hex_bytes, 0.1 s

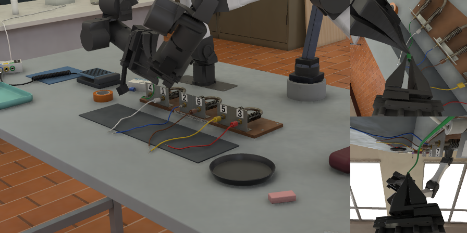R -63 373 1323, 62 30 -73, 70 20 68, 0. L -45 352 1303, -47 76 45, 82 57 -11, 11. Camera 1293, -1 33 94, 100 4 0

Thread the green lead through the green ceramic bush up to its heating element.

800800800800800800FFF800800800800800800E39
